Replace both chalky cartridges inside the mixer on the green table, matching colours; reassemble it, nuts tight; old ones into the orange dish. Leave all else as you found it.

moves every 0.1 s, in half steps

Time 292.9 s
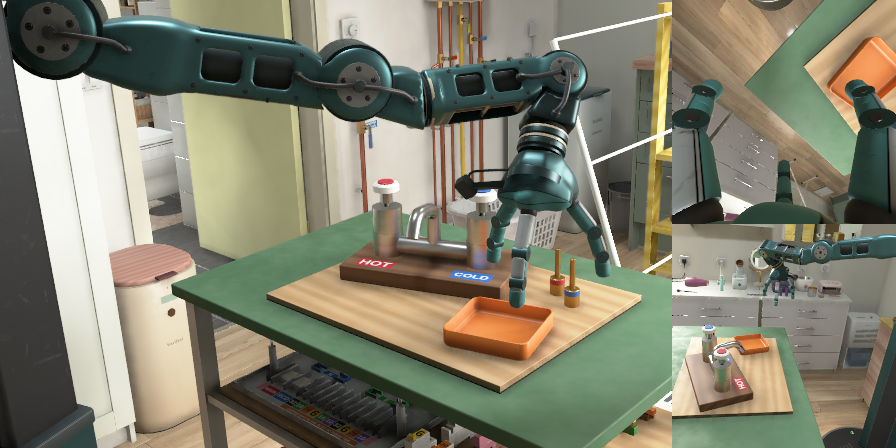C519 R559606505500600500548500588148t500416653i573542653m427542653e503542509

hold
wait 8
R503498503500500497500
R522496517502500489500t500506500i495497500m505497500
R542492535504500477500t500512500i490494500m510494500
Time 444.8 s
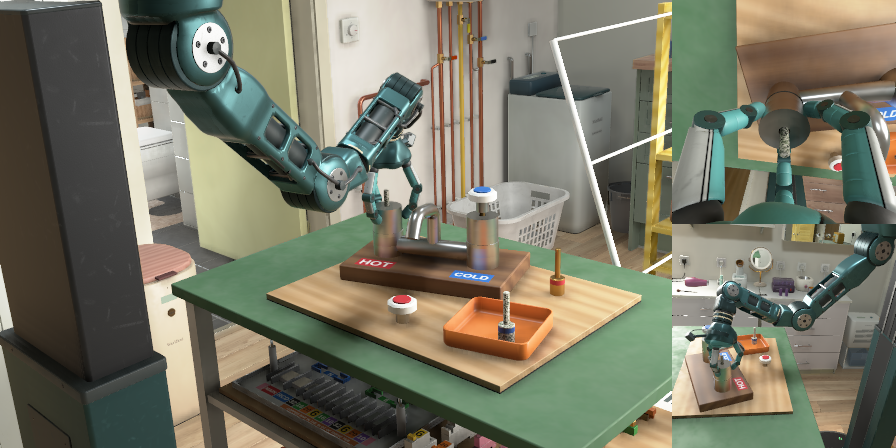C519 R517626636500600500542500409051t500467652i529517653m471517652e487590571

Rm514492495
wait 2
R500484500
R500466500
R500446500
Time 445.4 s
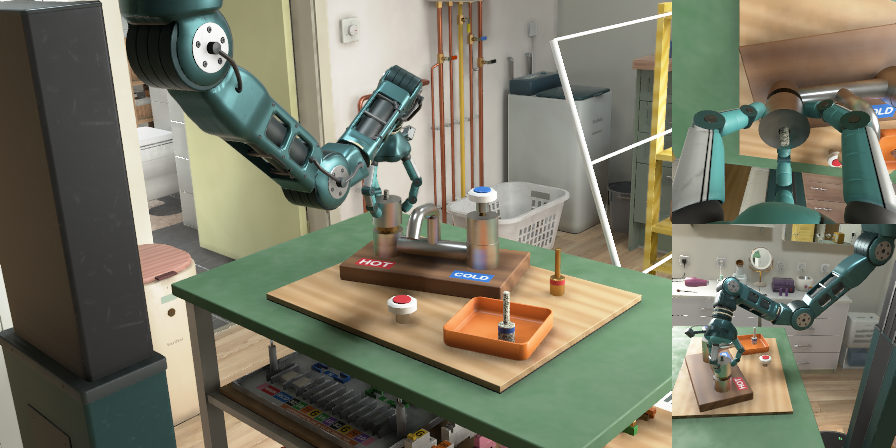C519 R517621636500600500542500409051t500467652i529517653m471517652e487590571

R500432500
R500416500
R497408497
R477418489500502500500
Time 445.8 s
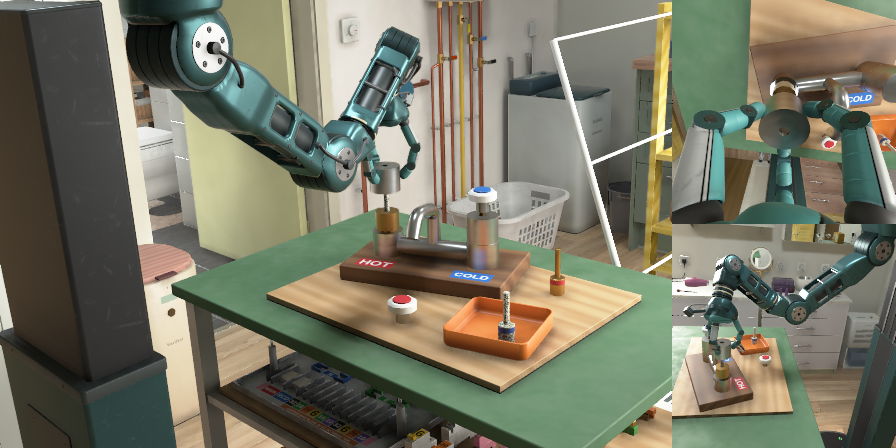C519 R517604636500600500541500409051t500467652i529517653m471517652e490584575

R453442479500506500500
R432490470500508500500
R420534464499508501500
R419560463499508501500
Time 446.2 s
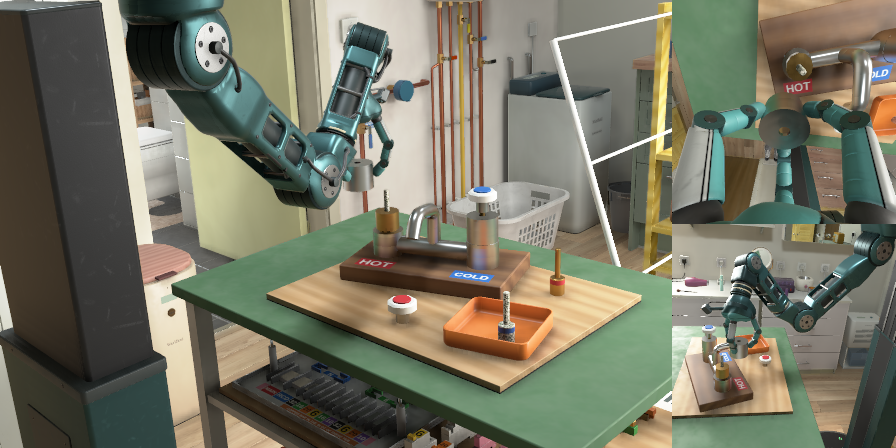C519 R502604629500600500536500407051t500467652i529517653m471517652e484590573

R423566464499508501500
R425568465500508500500
R426570467500506500500
R435578470499506501500
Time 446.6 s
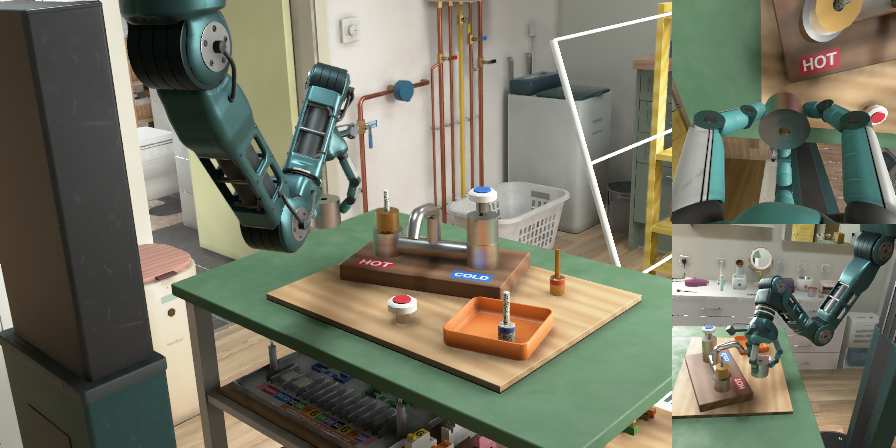C519 R486619622500600500532500405051t500467652i529517653m471517652e471603562

R445584474499508501500
R462588482500508500500
R477586489500506500500
R491576494500504500500
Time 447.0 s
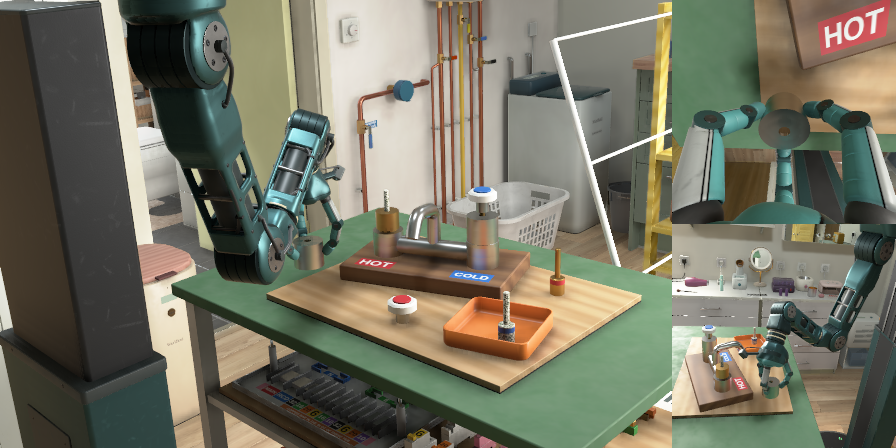C519 R479637619500600500527500404051t500467652i529517653m471517652e462611549

R499562499500504500500
R500544500
R500530500
R500514500
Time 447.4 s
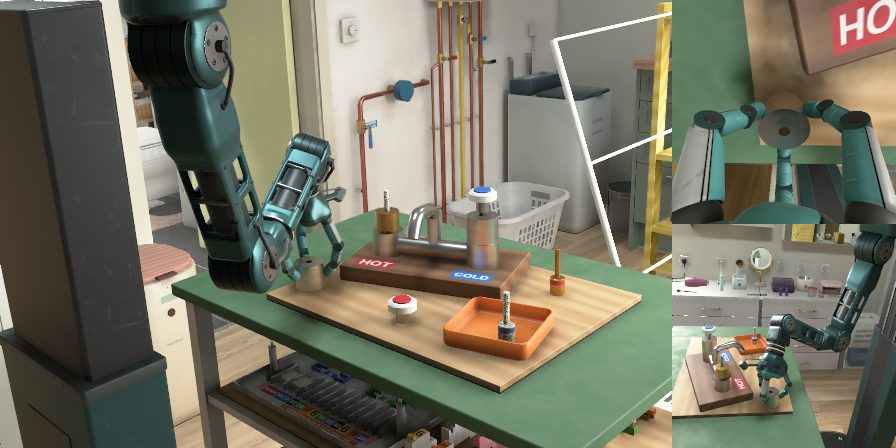C519 R479646619500600499525499403051t500467652i529517653m471517652e460612545

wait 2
R500500500t500508498i489494496m511494497
Rt500503499i496498499m504498499
Rt500499500i501500500m499500500
R500496500t500499500
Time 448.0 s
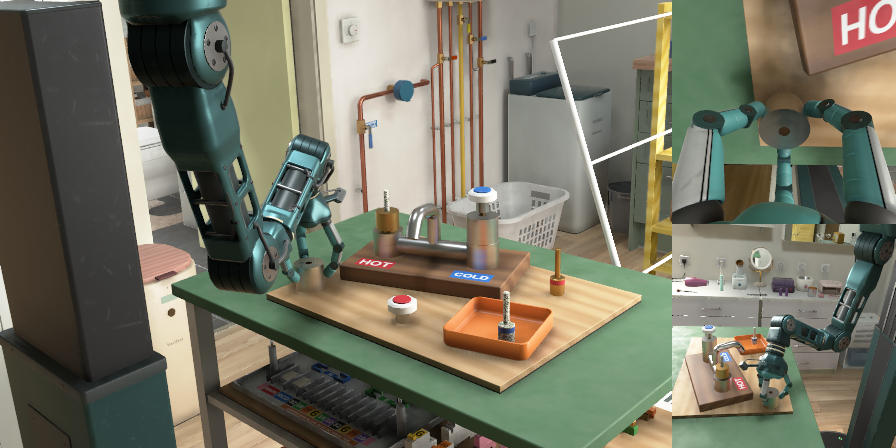C519 R479646618500600500525500403054t500465652i531518653m469518652e460612545

R500484500t500498500i501501500m499501500
R501468501500502500500t500498500i502501500m498501500
R507450504500508500500t500495500i505503500m495503500
R516436507500516500500t500494500i506503500m494503500
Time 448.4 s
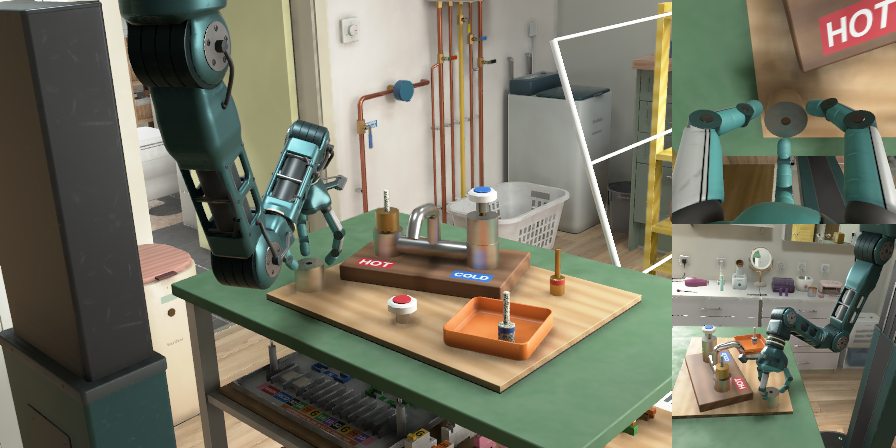C519 R480638619500600500522500402062t500461652i534520653m466520653e461611547

R533428515500522500500t500495500
R550428523500526500500i502501500m498501500
R570434532500528500500
R581444537500528500500
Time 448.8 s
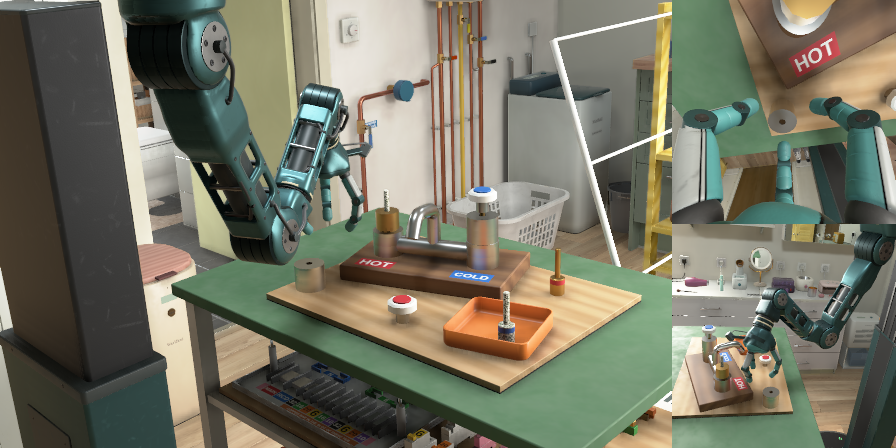C519 R489625623500600500505500400069t500458652i537521653m463521653e467606558

R588460541500528500500
R592474543500528500500
R588490539500528500500
R580506536501524499500
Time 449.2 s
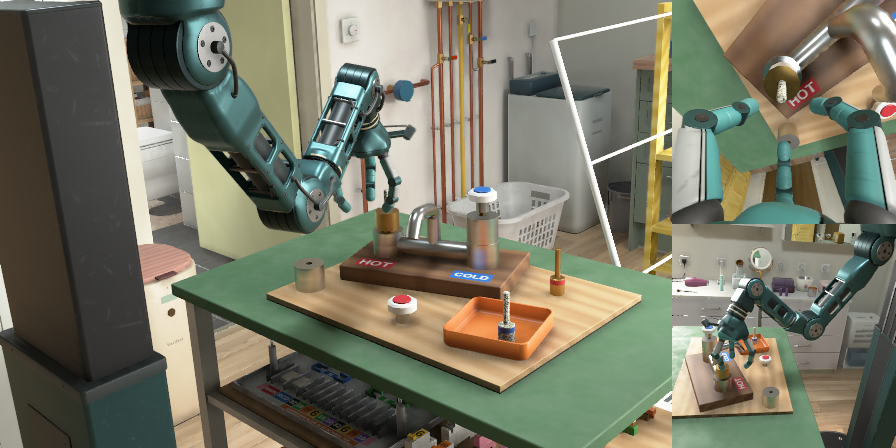C519 R510619633499600500482500402069t500458652i537521653m463521653e477597567

R558524526501520499500
R537538517500514497500
R516538507
R503528503501502499500
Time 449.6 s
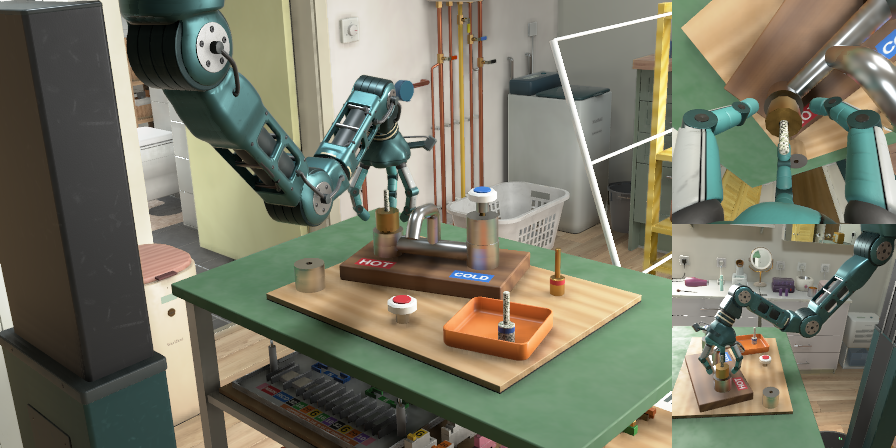C519 R517626636500600500474499403069t500458652i537521653m463521653e480595569

R500514500
hold
R500502500
hold
hold
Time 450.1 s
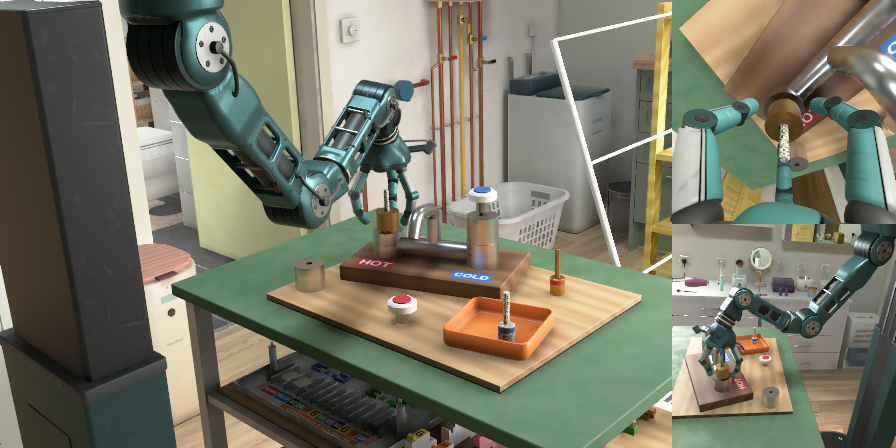C519 R517627636500600500474500403069t500458652i537521653m463521653e480596568

hold
Rt500505500i495497500m504497500
hold
Rt500505500i495497500m504497500
Rt500505500i495497500m504497500
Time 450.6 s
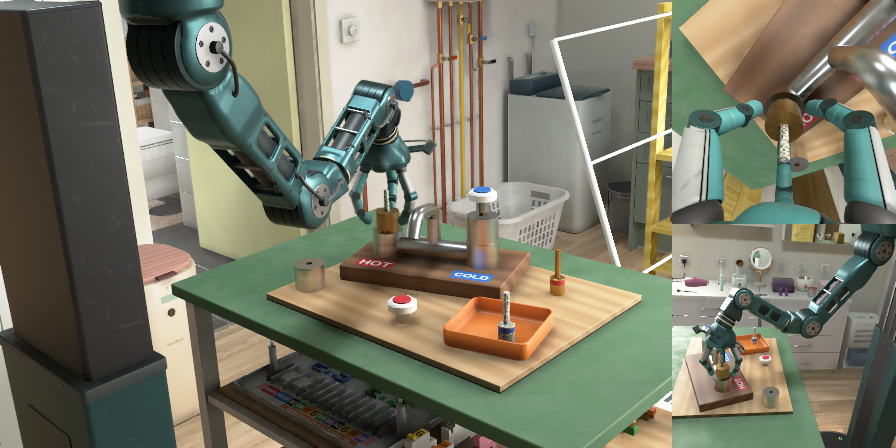C519 R517627636500600500474500403058t500463652i532518653m467519653e480596568

Rt500505500i495497500m504497500
Rt500505500i495497500m504497500
Rt500505500i495497500m504497500
Rt500505500i495497500m504497500
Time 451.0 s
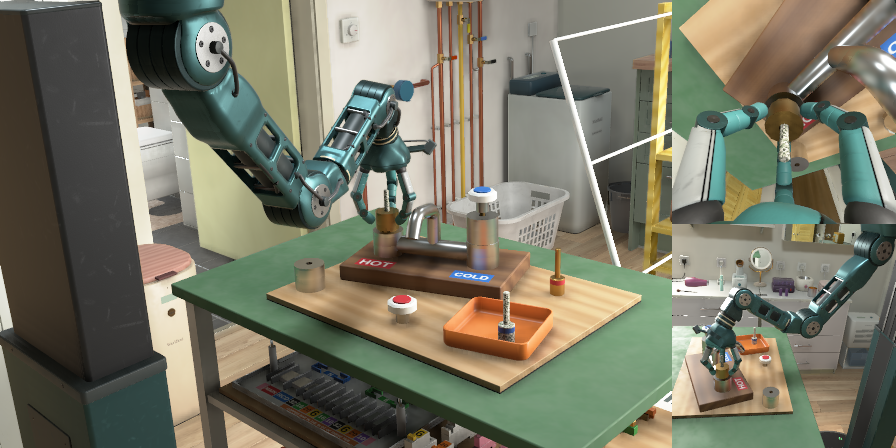C519 R517627636500600500474500403046t500469652i527515653m472516653e480596568

Rt500505500i495497500m504497500
Rt500499500i500500499m504497500
Rt500506498i492495497m507496498
Rt500519492i475486487m523487488
Rt500531484i463478475m535480476
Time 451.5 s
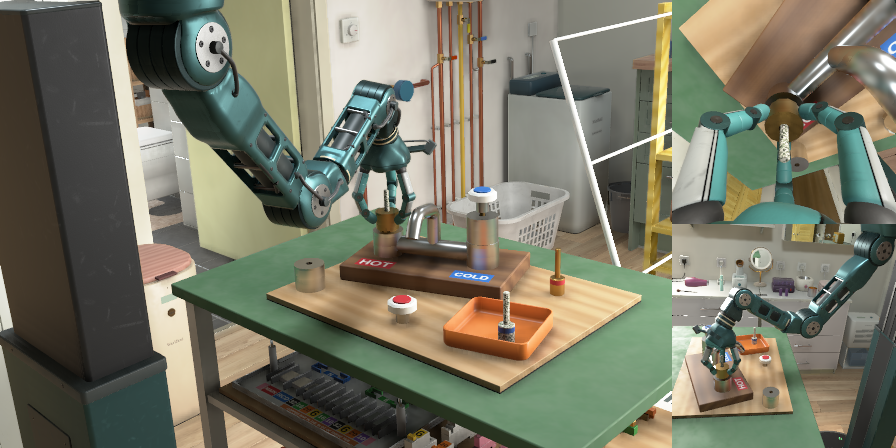C519 R517627636500600500474500403039t500473652i524514652m476514652e480596568

Rt500533482i459476470m539478472
Ri460477470
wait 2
R499498499500468500500
R499498499500436500500
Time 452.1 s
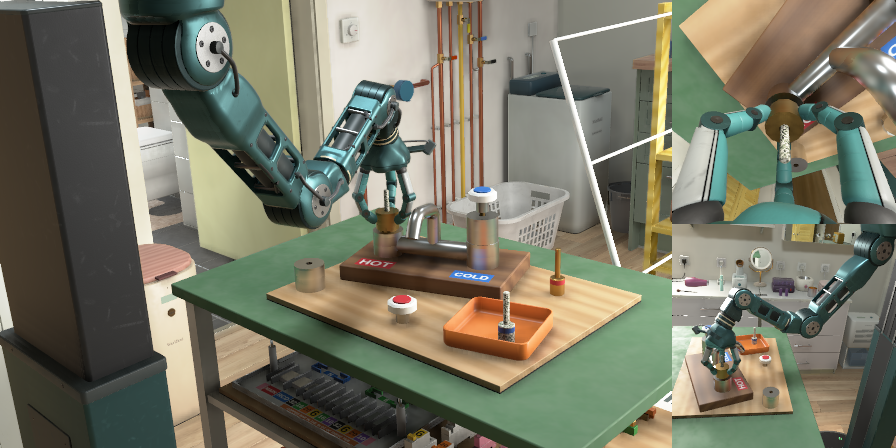C519 R517627636500600500482500402038t500474651i524514652m476514652e480596568

R500498500500422500500
R500498500500420500500
R501498499501420501500
R501498499501422501500
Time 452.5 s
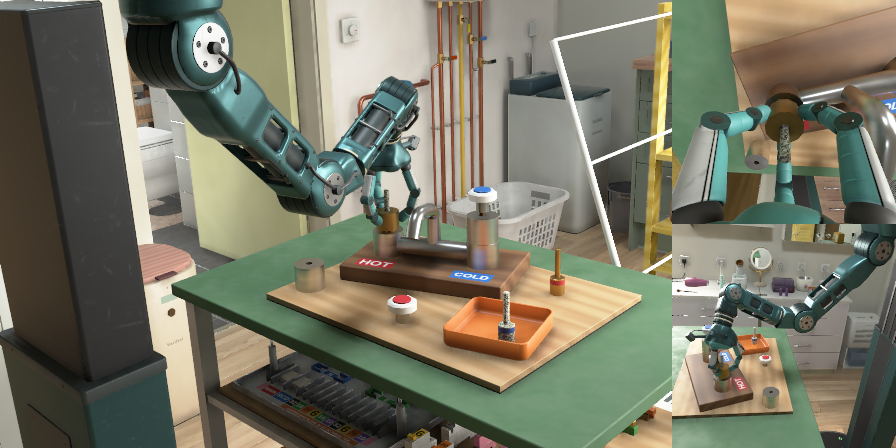C519 R517627636500600500538500408038t500474651i524514652m476514652e486591570

R501498499500422500500
R500498500500426500500
R500498500500452500500
hold
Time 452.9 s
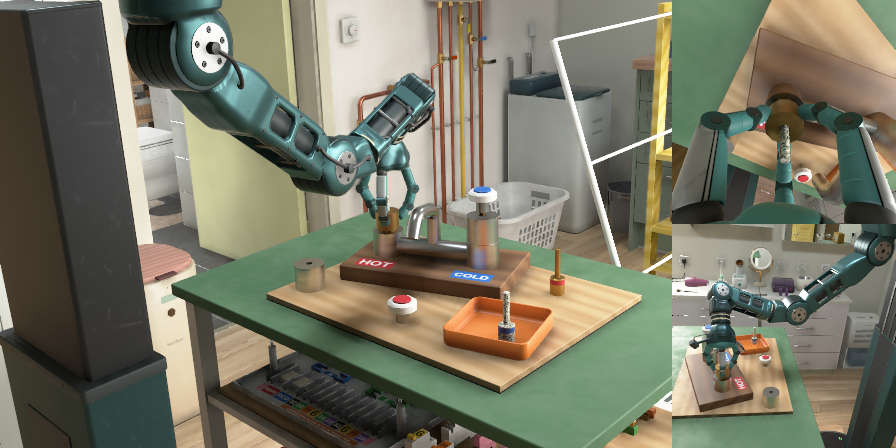C519 R517627636500600500577500436038t500474651i524514652m476514652e491585574

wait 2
Rt500517493i477487489m522488489
R500500500t500499500i499500500m501500500
Ri501500500m499500500
R500500500t500499500i501501500m499500500
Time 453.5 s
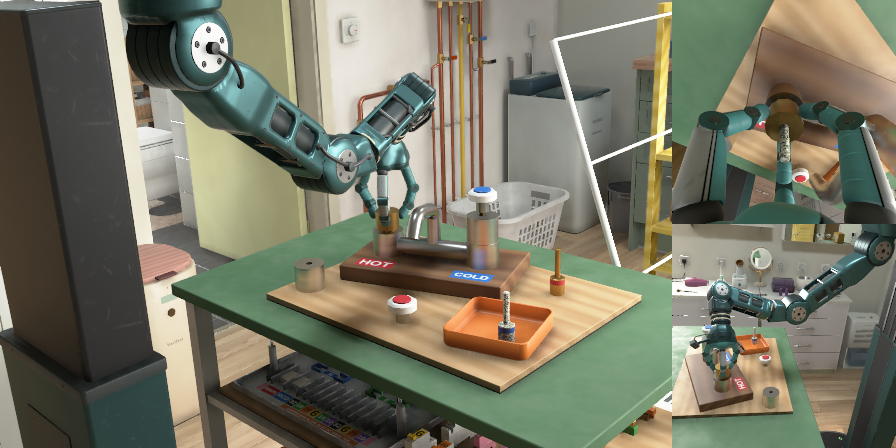C519 R517627636500600500578500437042t500471652i526515653m474515652e491584574

R500498500500504500500t500499500i501501500m499501500
R500498500500508500500t500498500i501501500m499501500
R500500500500514500500t500491500i508504500m493504500
R499500499500520500500t500486501i512507500m489507500
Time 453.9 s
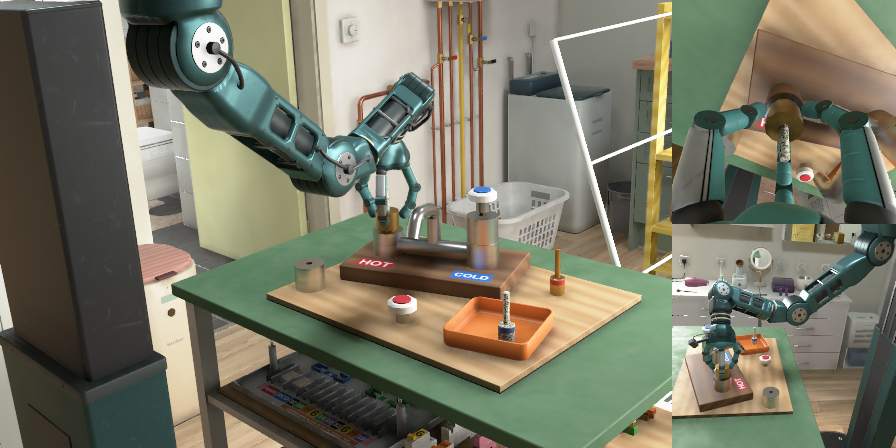C519 R517627636500600500574500433049t500468652i528516653m472516652e491585574

R497500497500522500500t500483501i515509500m485508500
R496500499500524500500t500482500i515509500m484509500
R494502500500524500500t500482500i516509500m484509500
R493500501500524500500t500482500i516509500m484509500
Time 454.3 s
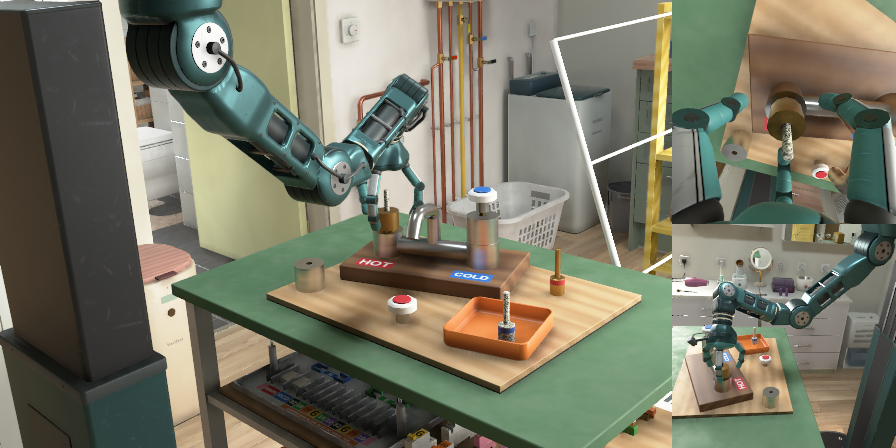C519 R516627636500600500560500420098t500442653i549528653m451528653e488588572

R494500500500524500500t500486500i513508500m487508500
R494500500500524500500i508505499
R493500501500524500500
R493500501500522500500
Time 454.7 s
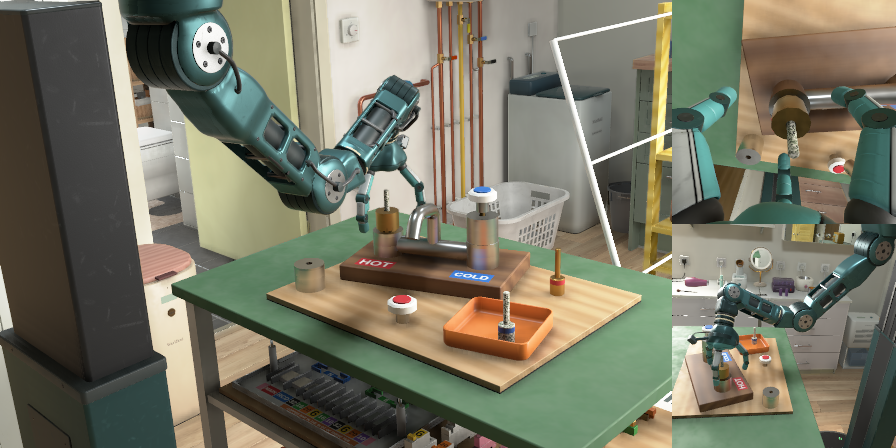C519 R515627636500600500546500411121t500431653i559534653m441534653e486591570

R494500503500522500500
R494500503500524500500
R493500504500524500500
R493500504500524500500
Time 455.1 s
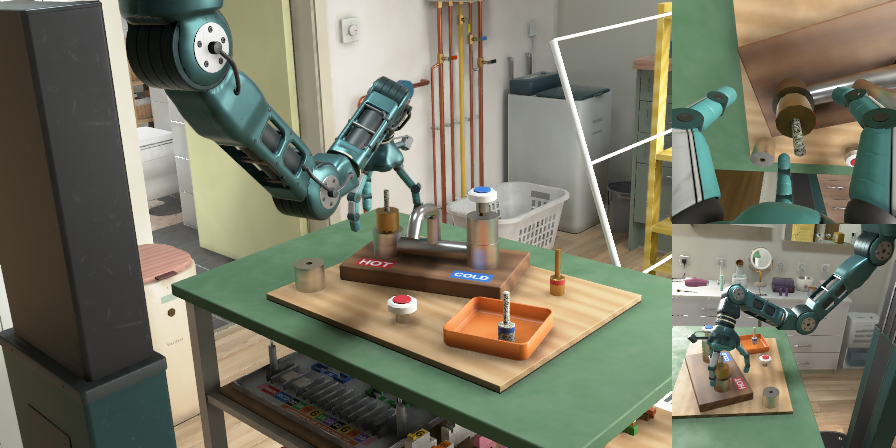C519 R514627637500600500531500405122t500431653i560535652m440534653e484593570

R496500504501524499500
R496500504500524500500
R494500506500522500500
R494500506500522500500
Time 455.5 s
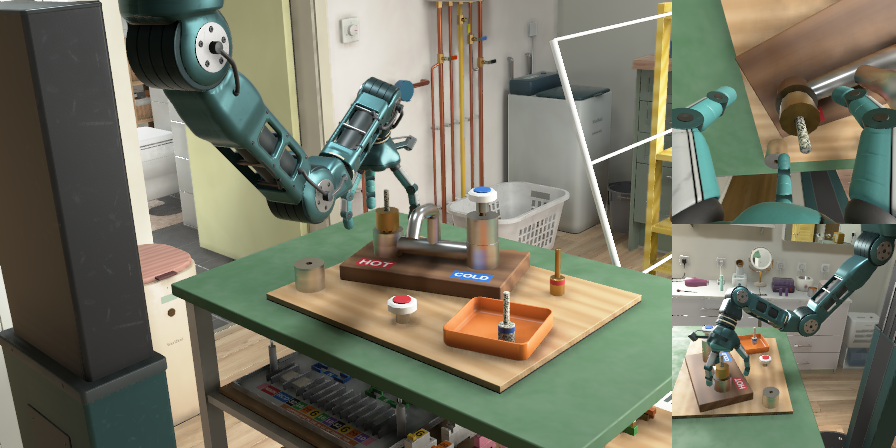C519 R512627638500600500512500401122t500431653i560535652m440534653e481594569

R494500506500520500500
R496498507500516500500
R494500506500510500500
R494500503
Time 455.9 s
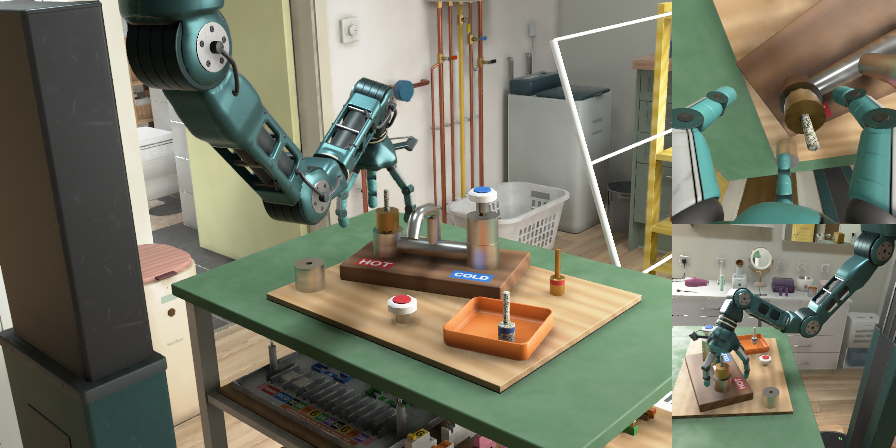C519 R511627639500600500501500400122t500431653i560535652m440534653e480595570

hold
hold
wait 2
R482500524
R468500547
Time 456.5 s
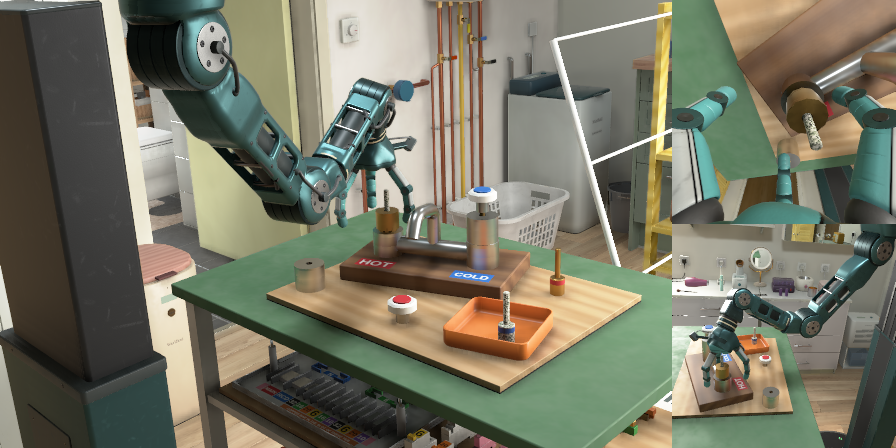C519 R510627641500600500501500400122t500431653i560535652m440534653e479594571

R469498551
R479498541i496498501
R479498530i491495502
R476498522i489494503
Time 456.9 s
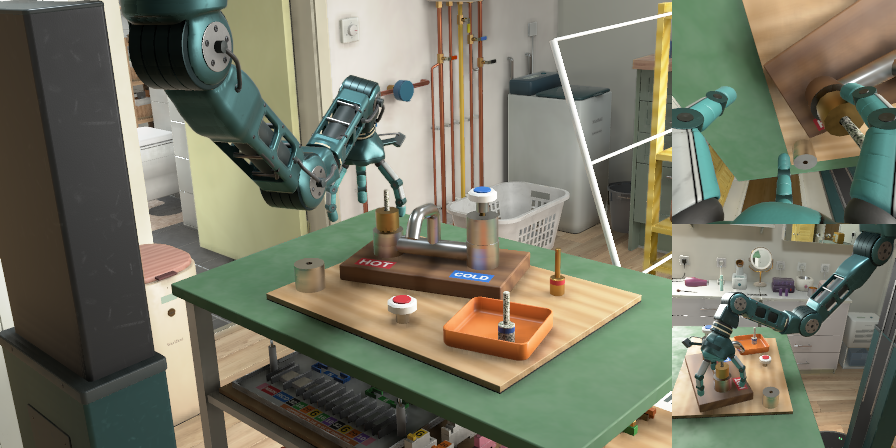C519 R506627649500600500502500400127t500431653i567539651m440534653e478591576

R472498512i488493503
R469500503i489493502
R472502495i492495501
R476502485
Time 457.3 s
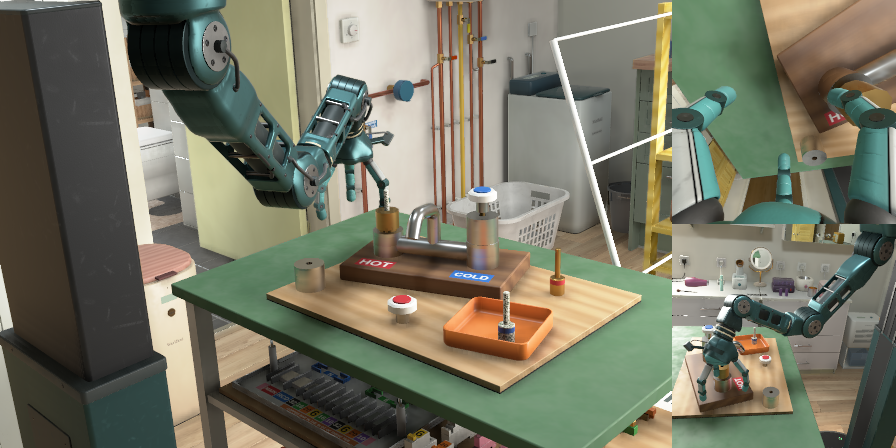C519 R501627652500600500502500400119t500431653i556532653m440534653e475591577

R481500479i500500499
R486500472i503502500
R491500469i505503500
R497502463i508504500
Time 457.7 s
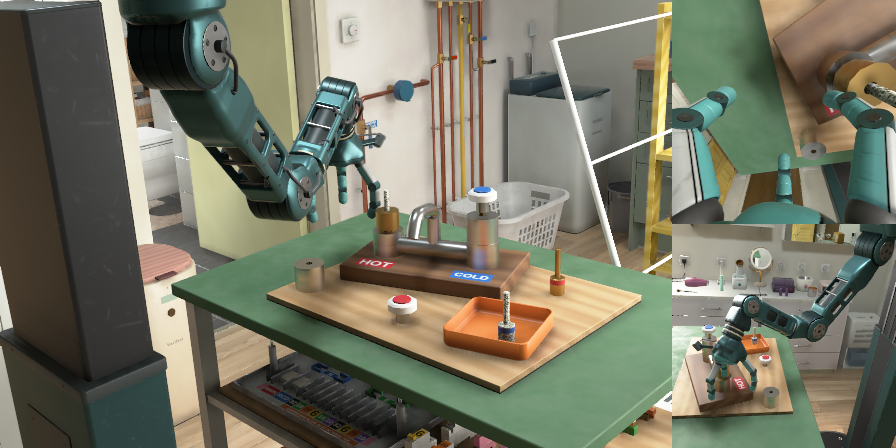C519 R496626647500600500502500400115t500431653i551530654m440534653e473595573

R505502463i510505499
R512502465i511507498
R522502471i513507498
R528502477i513508497
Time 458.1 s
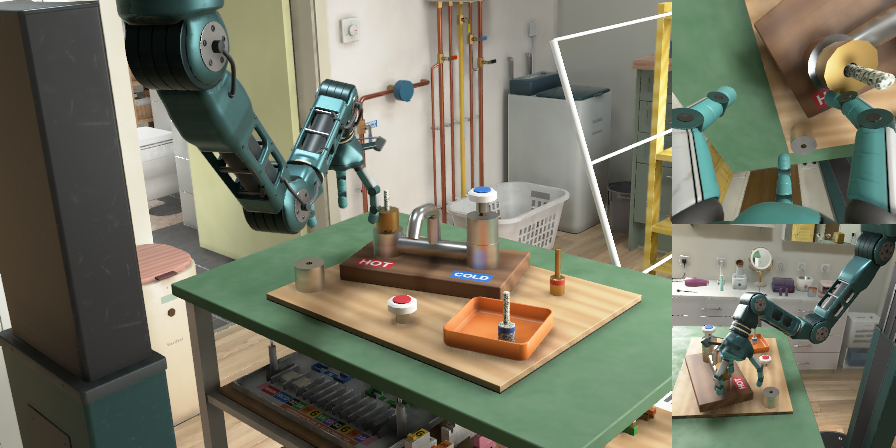C519 R496626640500600500501500400116t500431653i553531654m440534653e472598569

R531500488i513507497
R531500497i510506497
R528500505
R524500512i501501499
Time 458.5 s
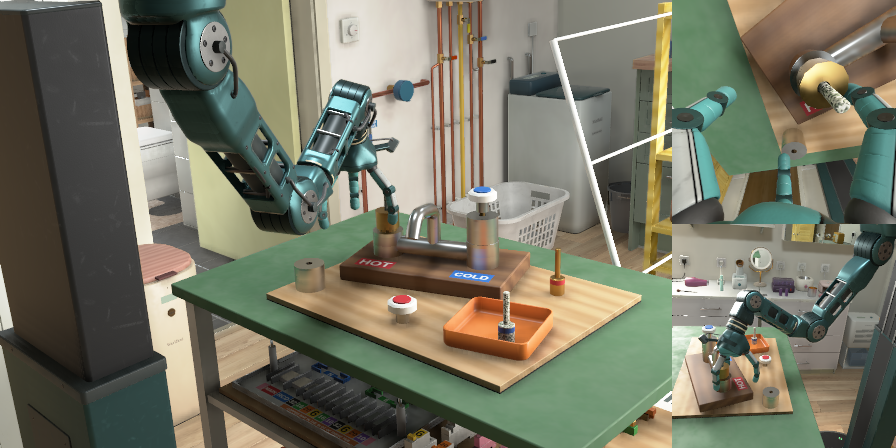C519 R503627638500600500501500400127t500431653i567539651m440534653e475598568

R519498518i495497501
R516498524i493496502
R512498531i492496502
R505498535i491495503
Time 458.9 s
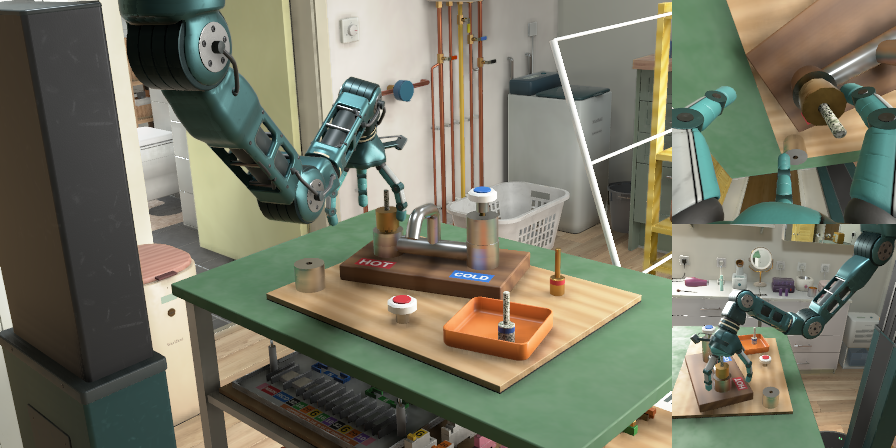C519 R507627642500600500501500400127t500431653i566538651m440534653e478594572

R495498540i490494503
R486498537i488493503
R479500530i487492503
R473500522i486492502
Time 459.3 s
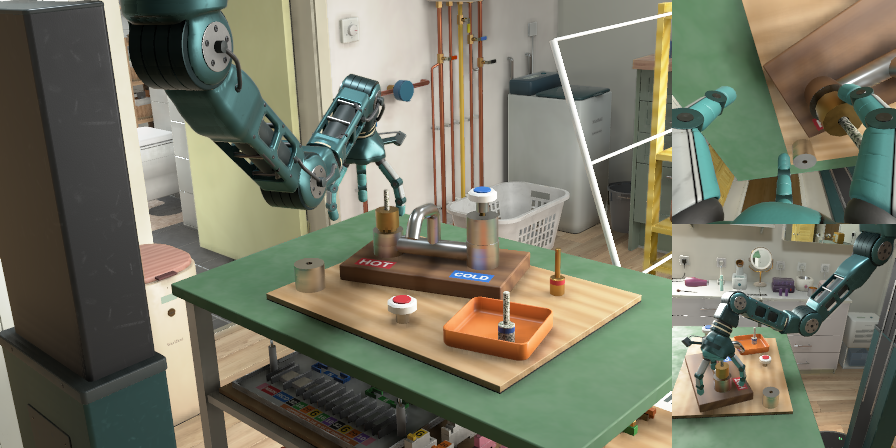C519 R506626650500600500502500400125t500431653i565537652m440534653e478590576

R469500512i486492502
R469500503
R472500495
R477500489i502501500
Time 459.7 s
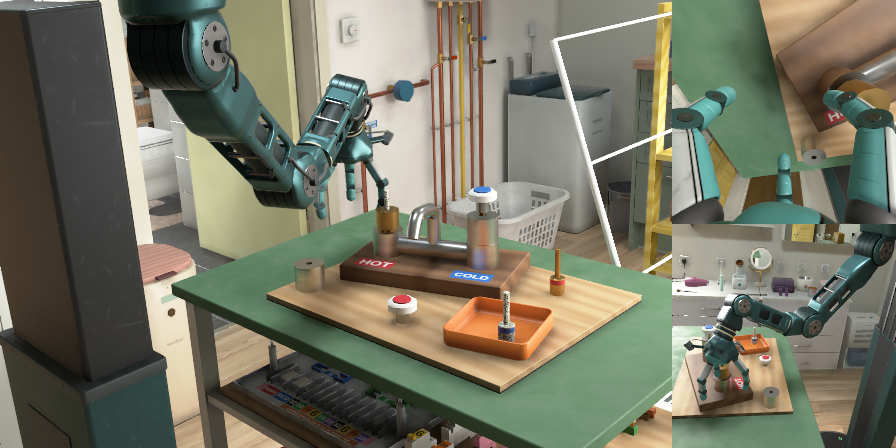C519 R500626651500600500502500400115t500431653i551530654m440534653e475591577

R481500482i506503499
R484500476i507504499
R490502468i508505499
R497502463i510506498
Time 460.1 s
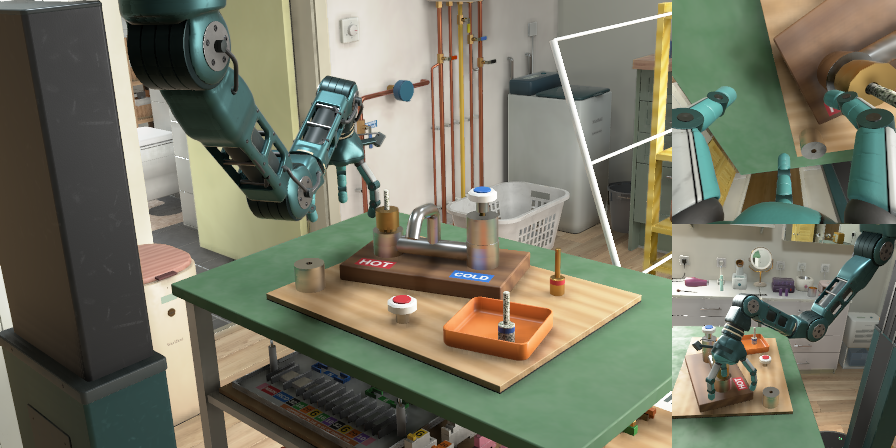C519 R496626647500600500502500400116t500431653i552530654m440534653e473595573

R507502462i511507498
R515502464i513507498
R524502470i514508497
R528502477i515509497
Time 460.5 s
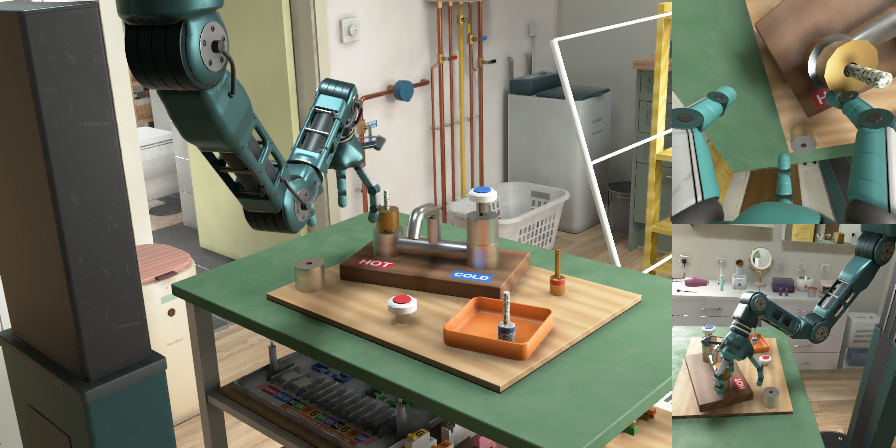C519 R497626640500600500501500400118t500431653i556532654m440534653e472598569

R531500488i513508496
R531500497i509505497
R527500504i504502498
R523498511i495497502
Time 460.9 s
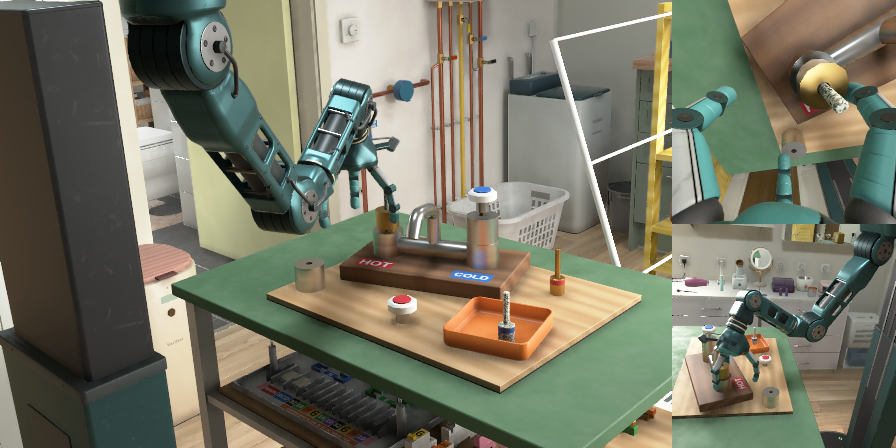C519 R503626638500600500501500400128t500431653i568539650m440534653e475598568

R519498518i492495503
R519500521
R526500508i493496502
R531500494i492495502
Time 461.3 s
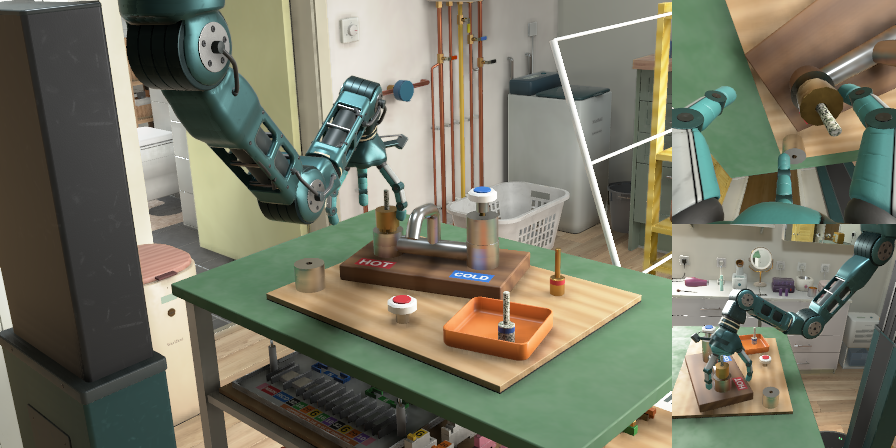C519 R508626641500600500501500400124t500431653i563537652m440534653e478595571

R521500490i494496501
Ri499499500
hold
Ri502501500
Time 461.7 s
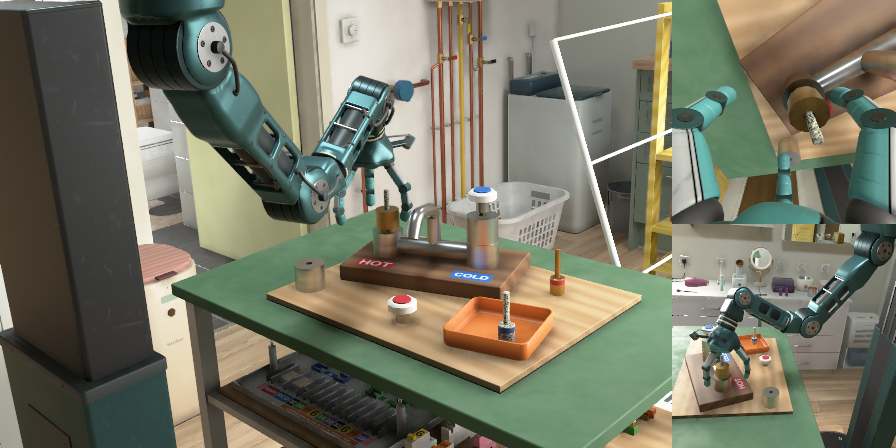C519 R510626640500600500502500400120t500431653i558534653m440534653e479595570

R499500504
R486500523
R474500541
R475500543
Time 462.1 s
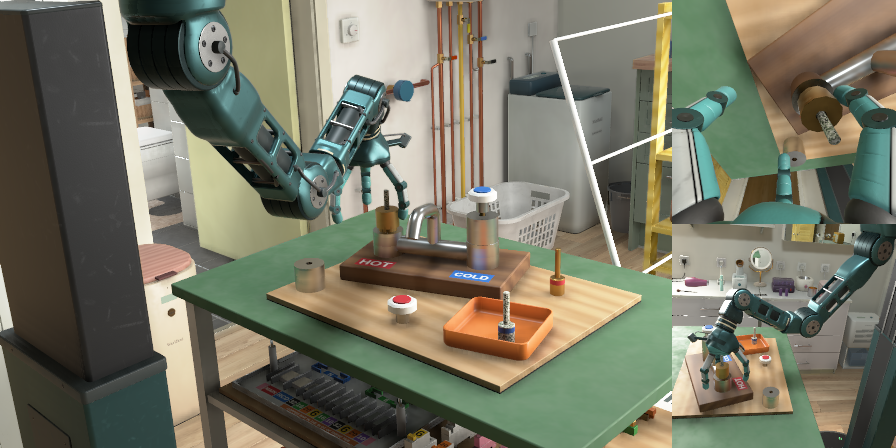C519 R508626644500600500501500400125t500431653i564537652m440534653e478593573

R482500538i495497500
R481500531i491495501
R476498524i489494502
R472498514i488493502
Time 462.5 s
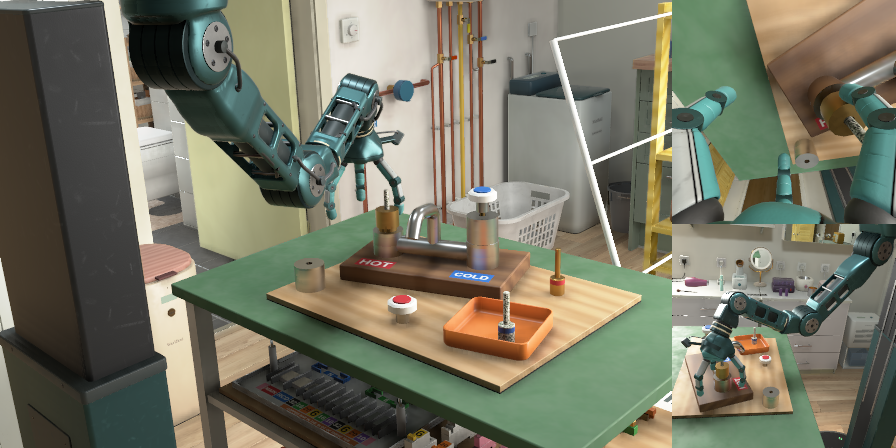C519 R505626651500600500502500400126t500431653i565538651m440534653e477590577

R470500505i488493502
R472500495
R476500488
R480500480
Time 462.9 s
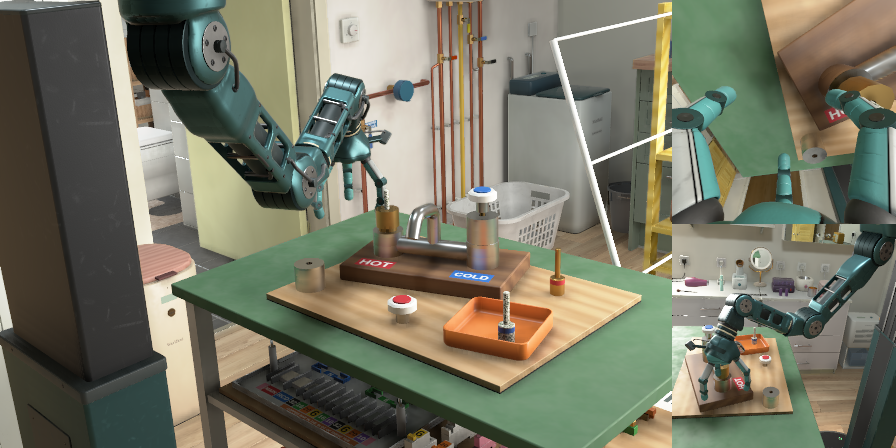C519 R499626651500600500502500400117t500431653i553531653m440534653e474592577

R484502473i502501500
R488502469i504502500
R494502466i507504500
R502502463i509505499
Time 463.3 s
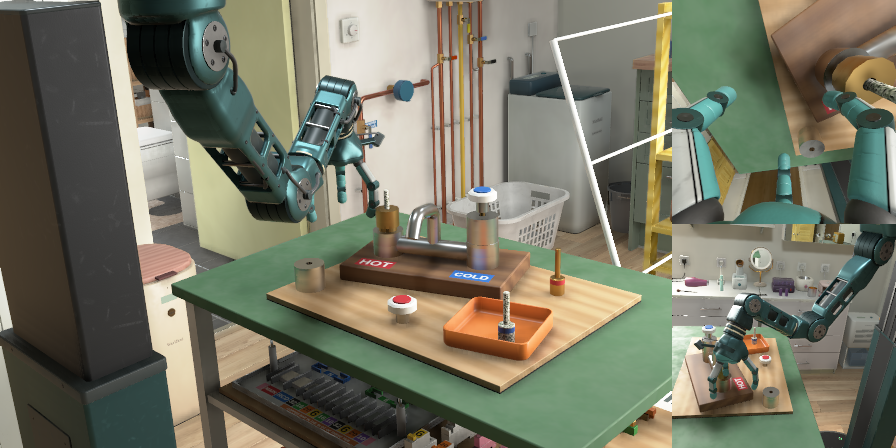C519 R496626646500600500502500400115t500431653i551530653m440534653e472596573

R511502463i510506499
R519502469i512507498
R525502474i513508498
R530502484i514508497
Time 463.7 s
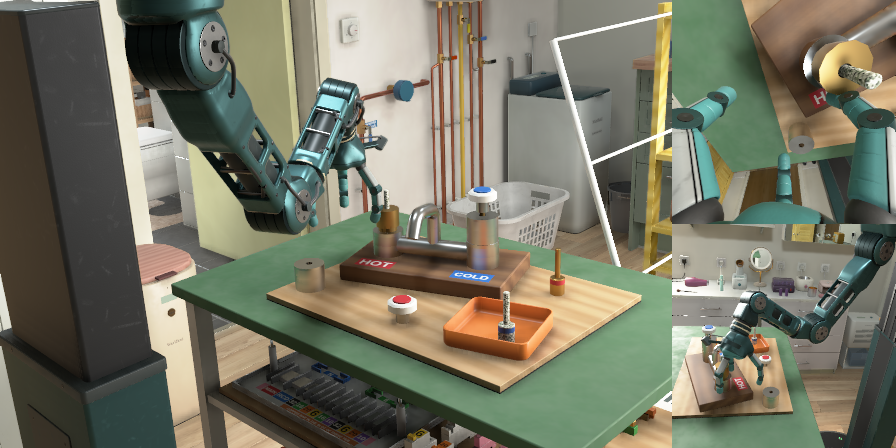C519 R498626639500600500501500400119t500431653i557533654m440534653e473598569

R530500493i511506497
R530498501
R526498508i502501499
R521498515i495497501
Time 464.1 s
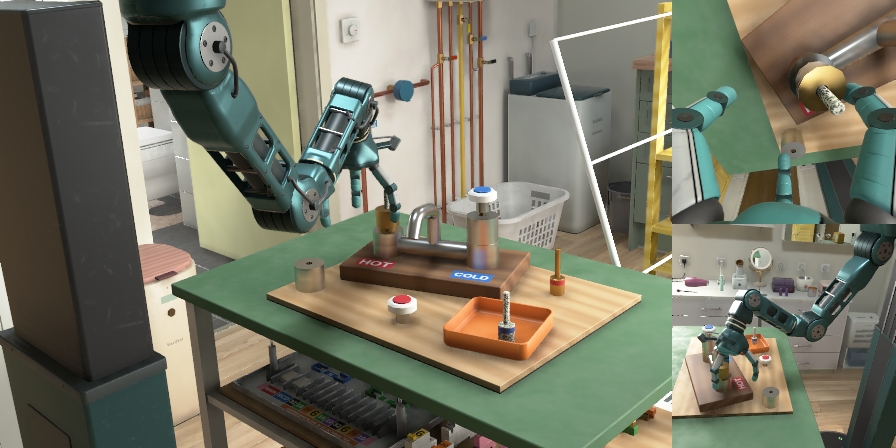C519 R504626638500600500501500400127t500431653i567539651m440534653e476597569

R517500520i494496502
R513498527i494496502
R507498532i493496502
R500500537i491495502
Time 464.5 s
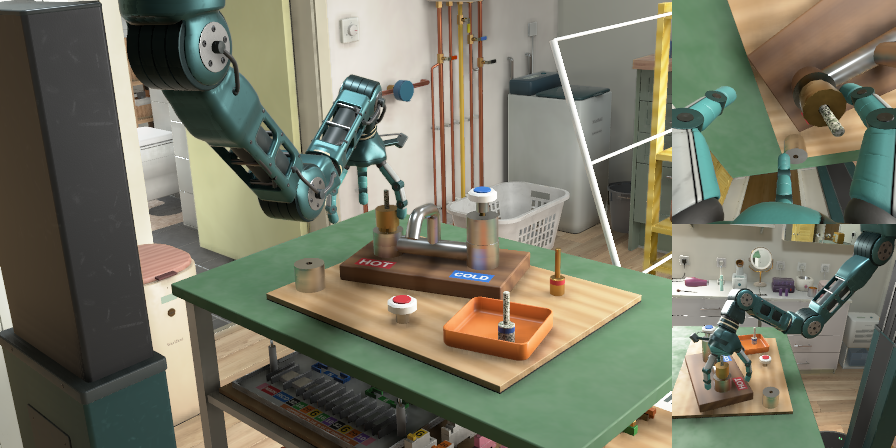C519 R507626643500600500501500400127t500431653i566538651m440534653e478594572

R492500537i489494502
R483498534i488493502
R478500529i487492502
R472500520i486492502
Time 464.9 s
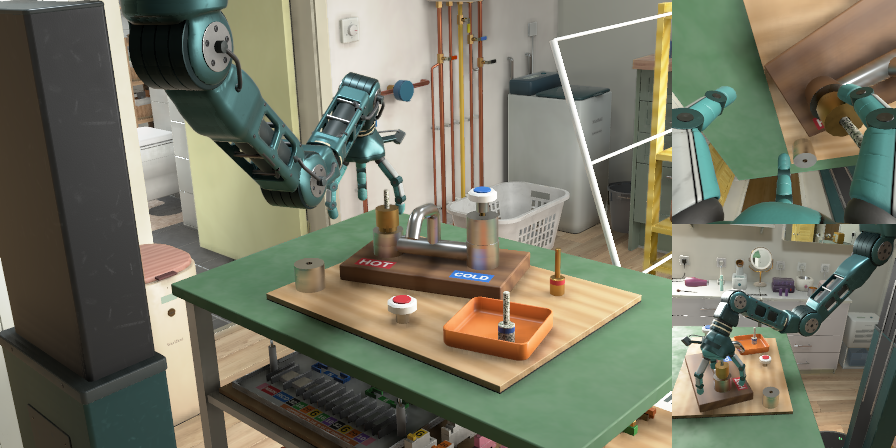C519 R506626650500600500502500400125t500431653i564537651m440534653e478590577

R468500510i487493502
R472500500i495497501
R477500495
R480500489i505503500
